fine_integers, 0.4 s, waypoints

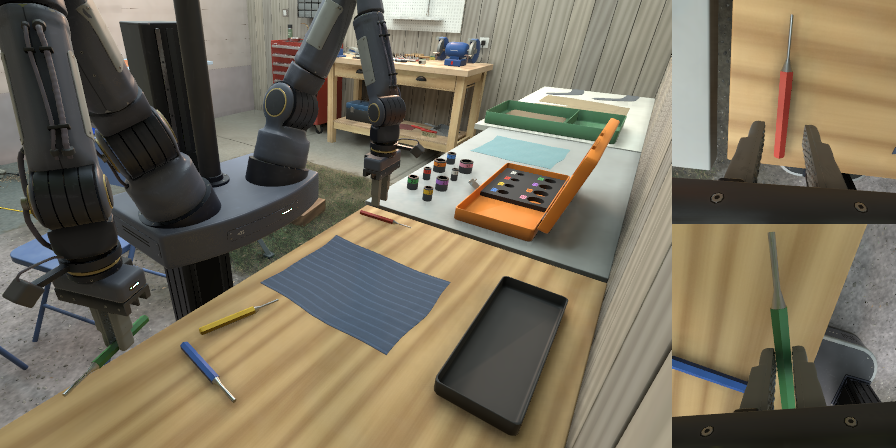R 294 -397 870, 0 0 -100, -92 -38 0, 14. L 302 272 863, 0 0 -100, 8 -100 0, 32. Base. Camera 801 -538 1293, -55 69 -47, 78 63 2
29388,-39697,87009,-26121,17407,-45,1373,30243,27222,86325,-31381,-1306,45,3179,0,0,0

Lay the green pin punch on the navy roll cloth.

32493,-31427,87110,-30067,9098,-20,895,30231,27214,86333,-31387,-1307,44,3178,-5,-4,-1
